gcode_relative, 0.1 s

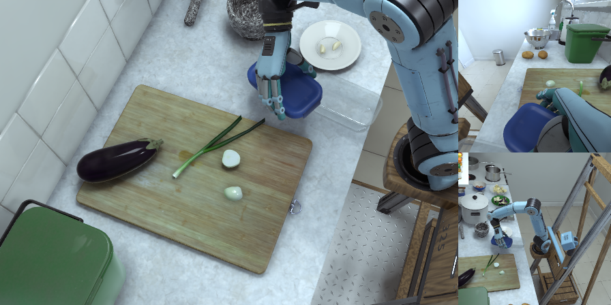R 546 -55 119, -58 14 -80, 25 97 -1, 96, tips 14 -10 123, 22 114 120, 3 100 123, -14 96 121, -30 93 107. Camera 408 496 1059, 21 -36 -91, -92 -38 -7

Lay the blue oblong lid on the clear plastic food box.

G91 G1 X-13.3 Y-3.7 Z-1.5 A-0.2 B0.5 C3.5 S86.2
